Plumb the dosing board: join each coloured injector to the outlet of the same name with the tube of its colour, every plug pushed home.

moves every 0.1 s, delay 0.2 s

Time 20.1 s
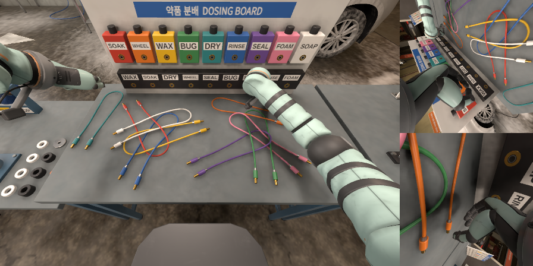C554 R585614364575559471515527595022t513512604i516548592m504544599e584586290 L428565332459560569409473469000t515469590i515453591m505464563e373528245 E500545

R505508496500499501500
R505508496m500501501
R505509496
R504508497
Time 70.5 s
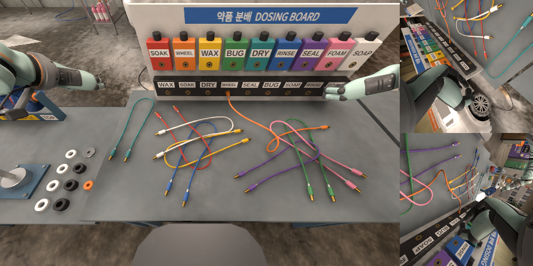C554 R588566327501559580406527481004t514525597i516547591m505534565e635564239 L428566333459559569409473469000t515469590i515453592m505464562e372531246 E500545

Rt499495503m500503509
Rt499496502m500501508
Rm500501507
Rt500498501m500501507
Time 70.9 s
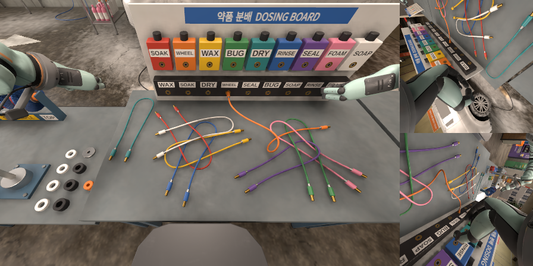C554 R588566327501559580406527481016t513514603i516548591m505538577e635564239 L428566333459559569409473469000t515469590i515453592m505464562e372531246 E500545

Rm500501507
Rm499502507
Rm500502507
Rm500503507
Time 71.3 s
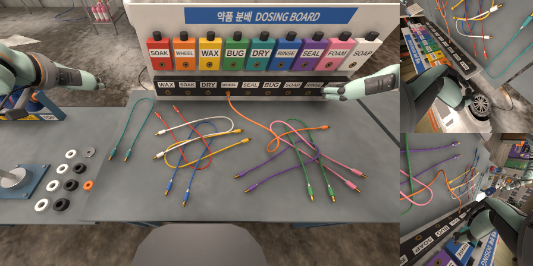C554 R588566327501559580406527481020t513511605i516548591m504539588e635564239 L428566333459559569409473469000t515469590i515453592m505464562e372531246 E500545

Rm500503506
Rm500504506
Rm500504506
R501499499m500504506
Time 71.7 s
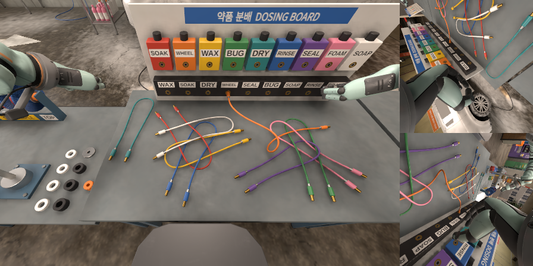C554 R588566327501559580406527481022t513511605i516548591m504542596e635564239 L428566333459559569409473469000t515469590i515453592m505464562e372531246 E500545

Rm499504505
Rm499503504
Rm500502502
hold
R502502500500502500500
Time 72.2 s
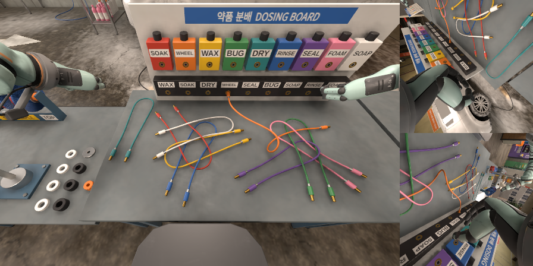C554 R589566327501559580406527481025t513511605i516548591m503548605e635564239 L428566333459559569409473469000t515469590i515453592m505464562e372531246 E500545

R508510502500505500500
R512517504500511500500
R514519506500518500500
R515520506500522500500
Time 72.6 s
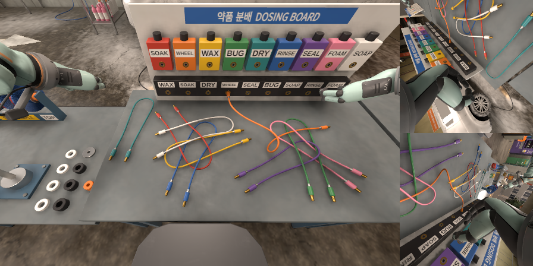C554 R591569328506560580405527487025t513511605i516548591m503549605e635566238 L428566333459559569409473469000t515469590i515453592m505464562e372531246 E500545

R514521506501522500500
R514521506501523500500
R515521507500523500500e498508501
R515521507500523499500e497510505
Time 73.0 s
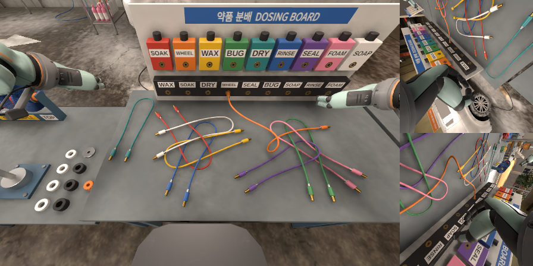C554 R599579331531559574405527518025t513511605i516548591m503549605e635569235 L428566333459559569409473469000t515469590i515453592m505464562e372531246 E500545

R515521507500523499500e496511508
R515521507500523500500e494514510
R515521507500523500500
R515521507500523500500
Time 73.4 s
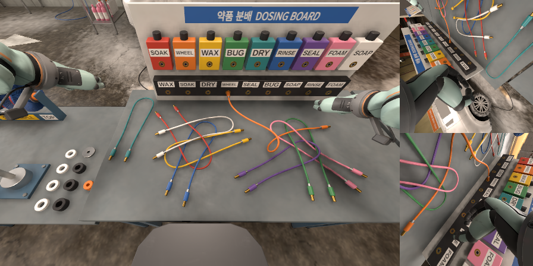C554 R606589334555559559418527550025t513511605i516548591m503549605e634573236 L428566333459559569409473469000t515469590i515453592m505464562e372531246 E500545

R514522507500523500500
R514523507500523500500
R514523507500522499500
R513522505500521499500
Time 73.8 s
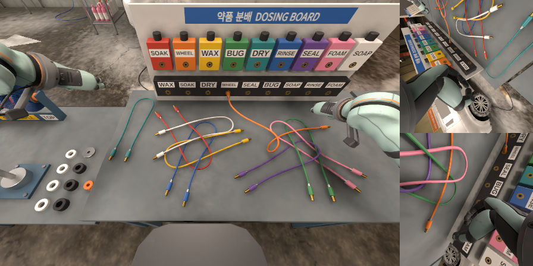C554 R614600337571560536440527575025t513511605i516548591m503549605e631580241 L428566333459559569409473469000t515469590i515453592m505464562e372531246 E500545

R511520504500518500500
R509518502500512500500
R507516501
R505511500500501500500
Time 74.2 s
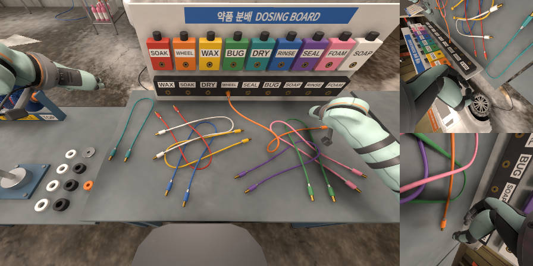C554 R619610339579560514464527589025t513511605i516548591m503549605e625589247 L428566333459559569409473469000t515469590i515453592m505464562e372531246 E500545

hold
hold
hold
R502502499
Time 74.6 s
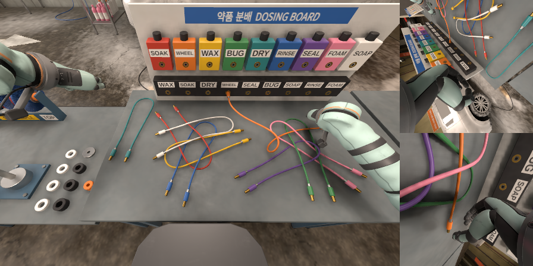C554 R621614339579560512466527590025t513511605i516548591m503549605e623591248 L428566333459559569409473469000t515469590i515453592m505464562e372531246 E500545

R505506499
R507511499
R508513499
R507513500
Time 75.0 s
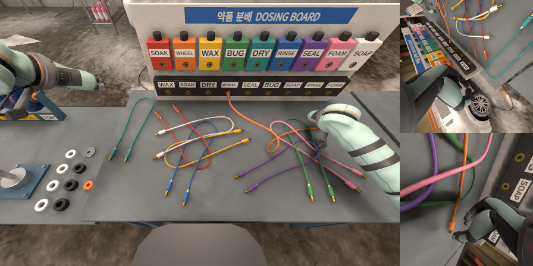C554 R623616339579560512466527590025t513511605i516548591m503549605e624591247 L428566333459559569409473469000t515469590i515453592m505464562e372531246 E500545

R506511500
R504507499
R502504499
hold
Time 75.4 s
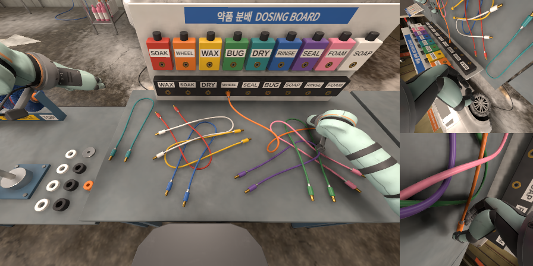C554 R626622340579560512466527590025t513511605i516548591m503549605e623592245 L428566333459559569409473469000t515469590i515453592m505464562e372531246 E500545

hold
hold
Rt500519500
Rt502530496
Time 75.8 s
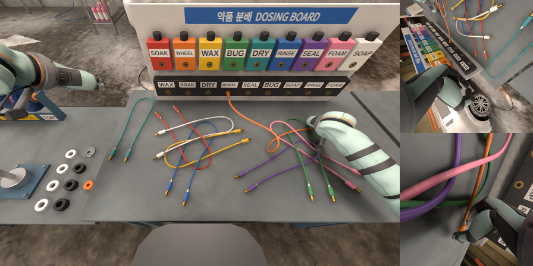C554 R626623340579559512466527590025t513511605i516548591m503549605e623592245 L428566333459559569409473469000t515469590i515453592m505464562e372531246 E500545

Rt503531494
Rt504527490
Rt505533484
Rt504533482m500496499
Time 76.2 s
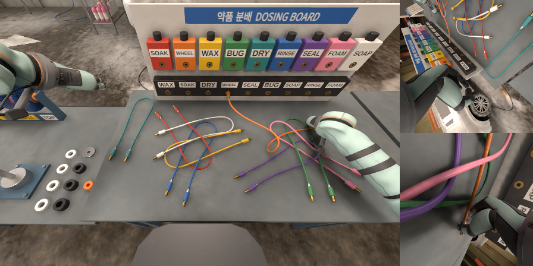C554 R626623340579560512466527590007t514530604i515550592m503551606e623592245 L428566333459559569409473469000t515469590i515453592m505464562e372531246 E500545

Rt503530483i500494498m500491497
Rt503528484i501492498m501488496
R501500500t502527484i501492497
hold
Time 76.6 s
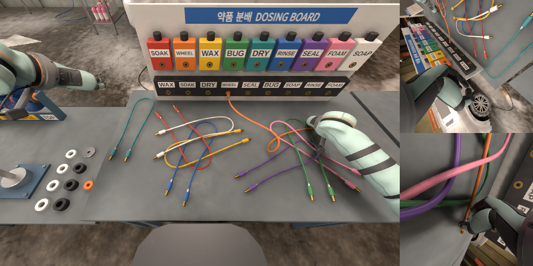C554 R626623340580559512466527590006t514536603i514554593m502554607e624592245 L428566333459559569409473469000t515469590i515453592m505464562e372531247 E500545

hold
R498486498500497500500
R494470496500494499500
R492455491501490497500
R489446484502485494500
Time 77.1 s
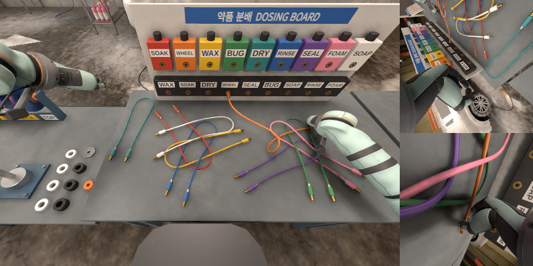C554 R626622340579560513465527590006t514535603i514553593m503554607e624591245 L428566333459559569409473469000t515469590i515453592m505464562e372531246 E500545

R486445477503483491500
R481450474505482489500e516471476
R467461481505482491500
R454471490503482494500
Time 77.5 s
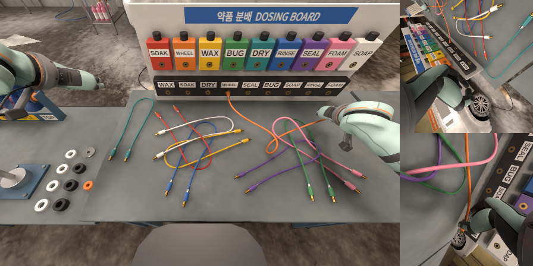C554 R620600334580552532449529581005t514536603i514553593m503554607e632579238 L428566333459559569409473469000t515469590i515453592m505464562e372531246 E500545

R447480503502482497500
R444486513501482499500
R443490515500482500500e487510537
R441492512499482501500e483513538
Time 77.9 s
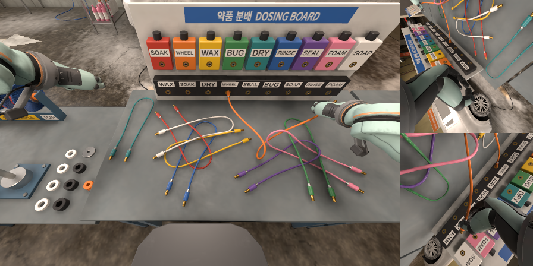C554 R602586331572542555432530566005t514536603i514553593m503554607e634573239 L428566333459559569409473469000t515469590i515453592m505464562e372531247 E500545

R440492507499481501500e481511537
R439492503500481501500
R439492500500481501500
R439492497499481501500
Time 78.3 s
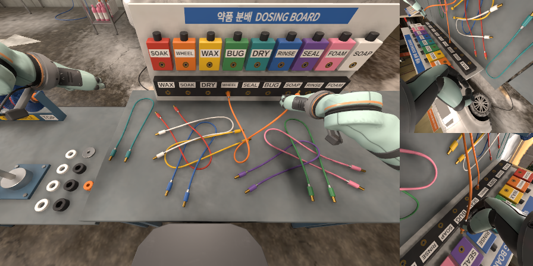C554 R576583337555542572417531546005t514536603i514553593m503554607e627577255 L428566333459559569409473469000t515469590i515453592m505464562e372531246 E500545

R440490493499481501500
R441488489499481501500e473504532
R443484485499481501500e472501531
R445481482500482501500
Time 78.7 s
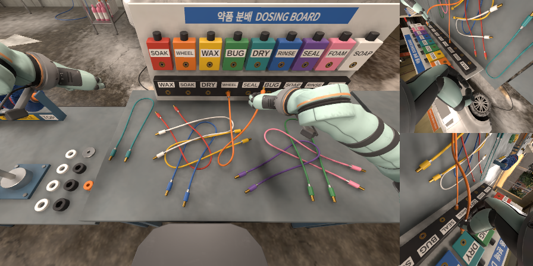C554 R549580336533543584407531521005t514536603i514553593m503554607e618579270 L428566333458559569409473469000t515469590i515453592m505464562e372531246 E500545

R448477479500487501500
R452473477500491500500
R455470474500495500500
R458468470
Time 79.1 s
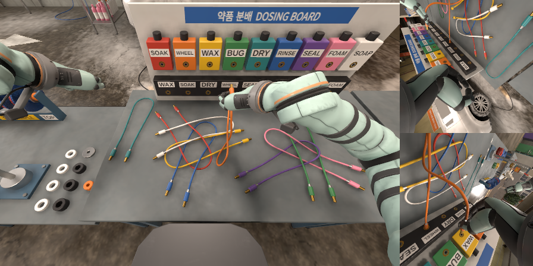C554 R524572329512544589405530498005t514536603i514553593m503554607e604576284 L428566333458559569409473469000t515469590i515453592m505464562e372531246 E500545

R459471467498499501500e454462527
R461478471497500501500e456467521
R469493502495500501500e468492510
R478507535492500501500e482519502
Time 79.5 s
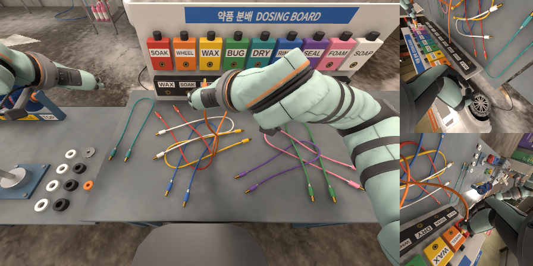C554 R505560317508545589405530493005t514535603i514553593m503554607e586560298 L428566333459559569409473469000t515469590i515453592m505464562e373531246 E500545

R487516553491499501500
R493520557492499501500
R495522556495500501500
R496522554497500501500
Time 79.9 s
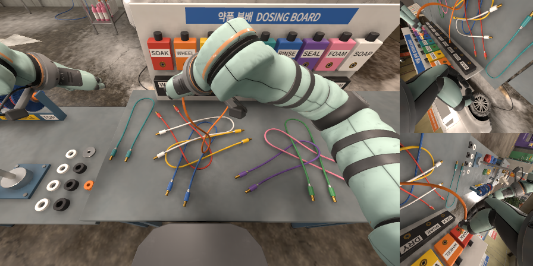C554 R493562328508554584405529490005t514536603i514553593m503554607e576562301 L428566333459559569409473469000t515469590i515453592m505464562e373531246 E500545

R499520547
R502517540
R504511530
R504505521
